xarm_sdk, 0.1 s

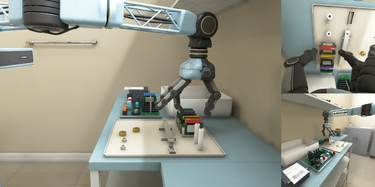R 923 -60 108, -3 -1 -100, -99 -12 3, 67, tips 0 -47 176, 30 125 157, 0 44 178, -30 124 157. Camera 830 -856 321, -12 97 -20, 99 12 0
arm.set_servo_cartesian([923.2, -60.5, 108.3, 178.5, -0.1, -83.3])
arm.set_gripper_position(375)
arm.move_thumb(0.0, -46.6, 176.2)
arm.move_index(30.3, 124.8, 156.8)
arm.move_middle(0.0, 43.9, 178.0)
arm.move_ring(-30.3, 124.4, 157.1)

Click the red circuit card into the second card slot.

arm.set_servo_cartesian([922.4, -60.4, 98.1, 178.5, -0.1, -83.3])
arm.set_gripper_position(379)
arm.move_thumb(0.0, -47.4, 176.2)
arm.move_index(30.3, 124.6, 157.5)
arm.move_middle(0.0, 44.0, 178.0)
arm.move_ring(-30.3, 124.3, 157.2)
